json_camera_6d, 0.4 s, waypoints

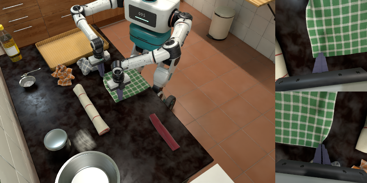R -239 -117 1552, 0 64 77, -85 41 -34, 2. L -107 38 1431, 0 64 77, 85 -41 34, 0. Base. Camera 1897, 0 -64 -77
{"right": {"position": [-0.239, -0.117, 1.552], "rotation": [0.528, 0.654, -0.541, -0.849, 0.406, -0.339], "gripper": 0.002}, "left": {"position": [-0.107, 0.038, 1.431], "rotation": [-0.528, -0.649, 0.547, 0.849, -0.405, 0.339], "gripper": 0.000}, "base": [0.000, 0.000, 0.000]}

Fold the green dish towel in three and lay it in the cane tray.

{"right": {"position": [-0.239, -0.116, 1.553], "rotation": [0.528, 0.652, -0.545, -0.850, 0.401, -0.343], "gripper": 0.000}, "left": {"position": [-0.107, 0.032, 1.423], "rotation": [-0.522, -0.655, 0.546, 0.853, -0.401, 0.334], "gripper": 0.040}, "base": [0.000, 0.000, 0.000]}
